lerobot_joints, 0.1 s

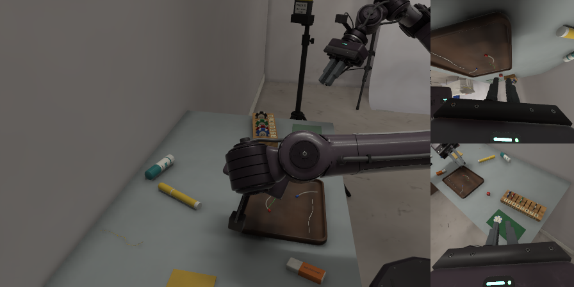R joints 140 55 -103 116 -60 21 -58, 499 -100 170, 48 47 -74, 70 -71 0, 14. L joints 116 42 -140 45 -8 93 53, 635 318 75, -2 -82 -57, 95 -19 25, 16. Torso joints 454. Camera 591 947 462, 19 -87 -44, -98 -22 0
{"right_j1.pos": 139.6, "right_j2.pos": 54.7, "right_j3.pos": -103.0, "right_j4.pos": 116.2, "right_j5.pos": -60.4, "right_j6.pos": 21.2, "right_j7.pos": -58.5, "right_grip.pos": 13, "left_j1.pos": 116.0, "left_j2.pos": 42.2, "left_j3.pos": -140.4, "left_j4.pos": 45.4, "left_j5.pos": -7.5, "left_j6.pos": 92.9, "left_j7.pos": 53.5, "left_grip.pos": 14, "t1.pos": 453.6}

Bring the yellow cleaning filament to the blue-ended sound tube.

{"right_j1.pos": 139.6, "right_j2.pos": 54.6, "right_j3.pos": -103.0, "right_j4.pos": 116.1, "right_j5.pos": -60.4, "right_j6.pos": 21.3, "right_j7.pos": -58.5, "right_grip.pos": 13, "left_j1.pos": 122.5, "left_j2.pos": 45.5, "left_j3.pos": -146.3, "left_j4.pos": 53.6, "left_j5.pos": -1.4, "left_j6.pos": 85.6, "left_j7.pos": 42.4, "left_grip.pos": 14, "t1.pos": 453.2}
